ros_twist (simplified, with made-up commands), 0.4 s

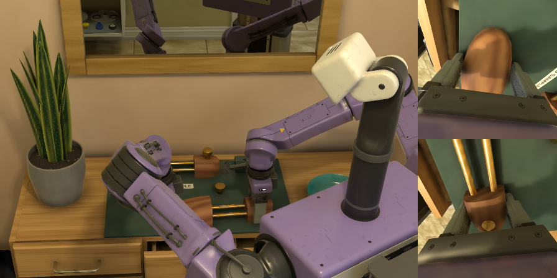R 473 -104 24, 0 -1 -100, 91 -42 0, 62. L 561 92 25, -11 -23 -97, 91 -41 0, 85. Base. Camera -552 724 1173, 68 -45 -58, -53 -85 3

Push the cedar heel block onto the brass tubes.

right_twist: {linear: {x: 0.005, y: 0.010, z: -0.002}, angular: {x: 0.00, y: 0.00, z: 0.00}}
right_gripper: {position: 0.052}
left_twist: {linear: {x: 0.000, y: 0.000, z: 0.000}, angular: {x: 0.00, y: 0.00, z: 0.00}}
left_gripper: {position: 0.075}
cmd_vel: {linear: {x: 0.000, y: 0.000}, angular: {z: 0.000}}
